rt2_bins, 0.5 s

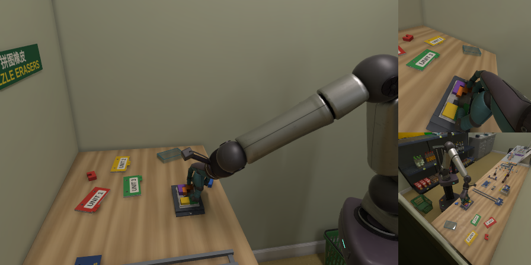R 607 127 26, 30 16 -94, 53 -85 2, 33, tips 15 13 108, 16 78 107, 6 44 74, -10 40 66, -21 39 60. Base. Camera 361 714 512, 32 -85 -41, -93 -37 4

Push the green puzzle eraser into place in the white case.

0 126 120 146 129 126 119 166 129 131 127 128 128 128 128 128 128 128 128 128 128 128 128 128 128 128
